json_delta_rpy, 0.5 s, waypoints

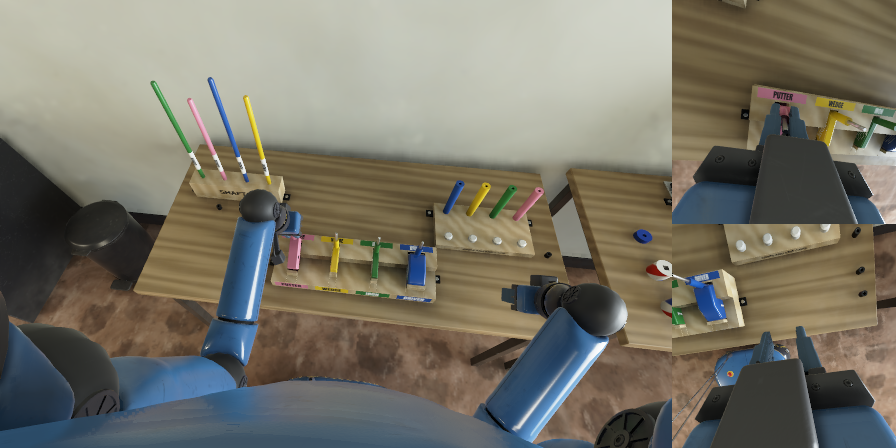R 378 -350 188, 41 1 -91, 1 -100 0, 34. L 518 171 119, 31 -13 -94, -1 -99 13, 14. Base. Camera 98 8 872, 52 6 -85, 11 -99 0

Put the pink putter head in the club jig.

{"left": {"position": {"x": 0.3, "y": 2.5, "z": -3.5}, "rotation": {"roll": 0.6, "pitch": 0.1, "yaw": 0.0}, "grip": 0.00}, "base": {"forward": 0.1, "left": 0.0, "turn_left": 0.0}}
